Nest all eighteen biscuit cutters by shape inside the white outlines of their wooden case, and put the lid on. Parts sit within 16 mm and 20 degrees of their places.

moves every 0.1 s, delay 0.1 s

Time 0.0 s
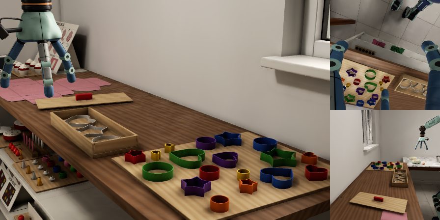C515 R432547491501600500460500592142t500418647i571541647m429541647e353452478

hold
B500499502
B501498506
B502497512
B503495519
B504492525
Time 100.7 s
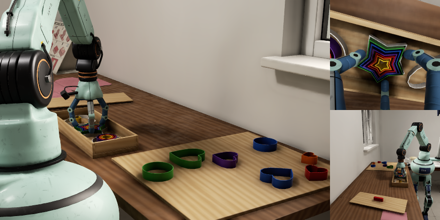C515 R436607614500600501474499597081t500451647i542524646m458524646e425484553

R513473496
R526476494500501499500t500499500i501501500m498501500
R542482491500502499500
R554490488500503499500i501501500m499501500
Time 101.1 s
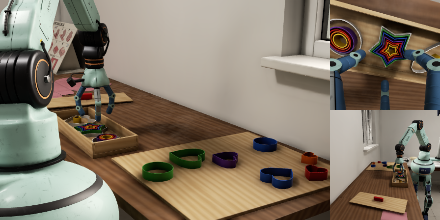C515 R442597612500600501475499597082t500451647i542524646m458524646e427479548

R559496486
R560499485500502499500
R559500486501503499500
R560500486501503498500
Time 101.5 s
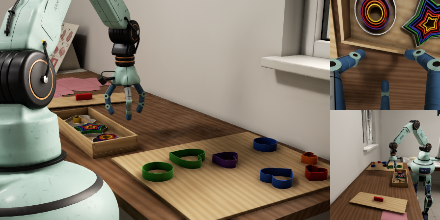C515 R470594606501600502479499598084t500450647i543525646m457525646e438478545

R560500485500502498500
R559501485500502498500
R559501486500502498500
R559501486501502499500
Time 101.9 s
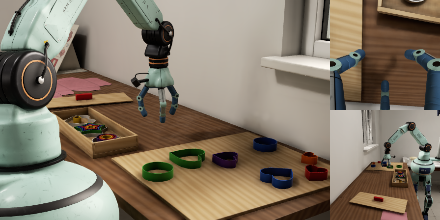C515 R496594600503600502483498598084t500450647i543525646m457525646e451480543

R560500486501503499500
R560500485500503498500
R560500485500502498500
R560501486501502498500
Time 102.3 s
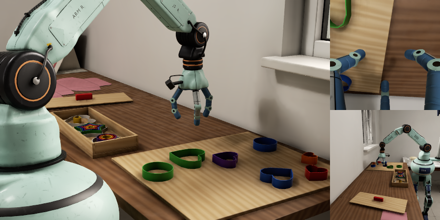C515 R523594593504600503486498599084t500450647i543525646m457525646e465486541

R559501486501503498500
R560501486501503499500
R561501486501502499500
R559503486501502498500
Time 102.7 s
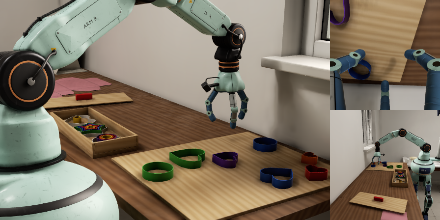C515 R549594587505600504490497599084t500450647i543525646m457525646e480497538

R553508487501502498500
R545513489501502498500
R529517493
R513518497500501499500
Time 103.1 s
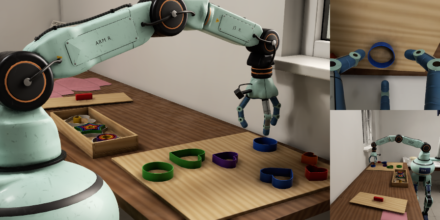C515 R571598582507600504493496600084t500450647i543525646m457525646e494516534

R504511500
hold
hold
hold
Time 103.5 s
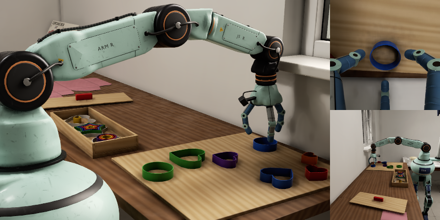C515 R573602582507600504493496600084t500450647i543525646m457525646e496523534

R500507500
R500513500
R500515500
R500515500
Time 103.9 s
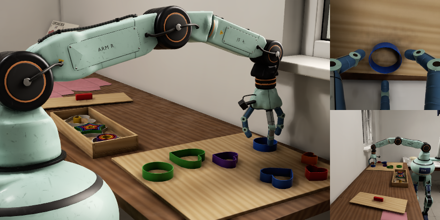C515 R573606582507600504493496600084t500450647i543525646m457525646e497524534

R500512500
R500508500t500505500i496497500m504497500
R500504500
R499502500t500505500i496497500m504497500
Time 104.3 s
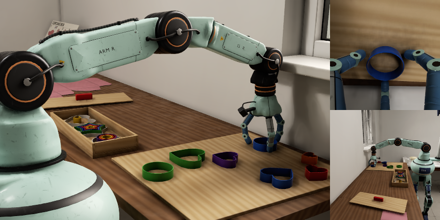C515 R573610582507600504493496600080t500452647i541524646m458524646e497526534

Rt500505500i496498500m504498500
R500500501t500505500i496498500m504498500
Rt500505500i496498500m504498500
Rt500506500i496498500m504498500
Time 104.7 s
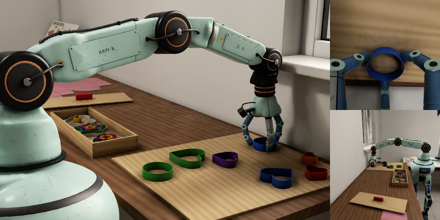C515 R573610582507600504493496600069t500458647i537521646m463521646e497526534

R500498500t500502499i497499500m502499500
R500489500t500505499i493496499m507496499
R498479500i492495498m508495498
R489472500t500505499
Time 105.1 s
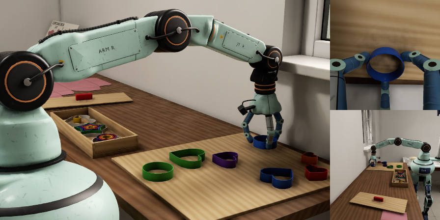C515 R573607582508600504493496600067t500460647i536521647m464521647e497525534

R478471501m507496499
R463476502t500506499
R451485503i494497499
R445492503
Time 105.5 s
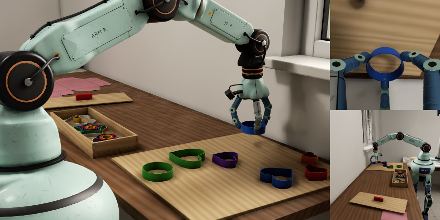C515 R560597582508600505493496600066t500460647i536520646m464521646e490508535

R441496503
R441499502
R440499503
R441499503
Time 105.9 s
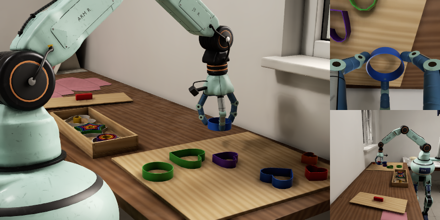C515 R535595583508600505493496600066t500460647i536521646m464521646e474489536

R441500503
R441500503499500502500
R440499503
R441499503
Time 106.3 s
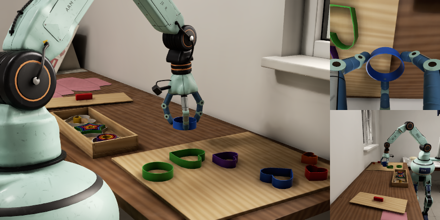C515 R509595585507600504493496600066t500460647i536521646m464521646e459478536

R440500503
R442500503
R441500503
R440500503
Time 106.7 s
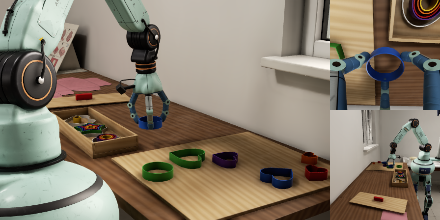C515 R483595586507600504494496600066t500460647i536521646m464521646e445472535

R442500503
R447502503
R456505503
R472510502499500501500
